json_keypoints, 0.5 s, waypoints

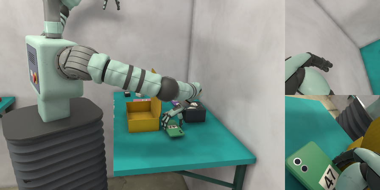R 457 -278 31, -1 0 -100, -92 40 0, 67, tips 13 3 104, 18 82 105, 4 82 105. L 456 310 587, 0 0 -100, -100 0 0, 81, tips 13 10 103, 18 -89 104, 3 -89 105. Base. Camera -182 -928 541, 54 77 -36, 82 -57 0
{"right": {"points": [457.3, -277.5, 150.6, 496.3, -295.0, 30.4, 417.1, -260.1, 30.8], "thumb": [12.6, 2.9, 104.4], "index": [17.9, 81.8, 105.4], "middle": [3.5, 82.3, 105.0]}, "left": {"points": [455.1, 310.4, 706.5, 405.2, 310.1, 586.3, 505.8, 310.2, 586.7], "thumb": [12.7, 10.3, 103.3], "index": [17.8, -89.0, 104.3], "middle": [3.4, -89.5, 105.3]}, "base": [0.0, 0.0, 0.000]}

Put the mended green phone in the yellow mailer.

{"right": {"points": [445.9, -304.3, 195.4, 476.2, -322.5, 75.3, 414.1, -286.7, 75.5], "thumb": [13.7, 25.9, 102.4], "index": [17.2, 67.7, 106.6], "middle": [3.6, 74.6, 105.0]}, "left": {"points": [455.0, 310.6, 706.5, 405.1, 310.3, 586.3, 505.7, 310.4, 586.7]}}
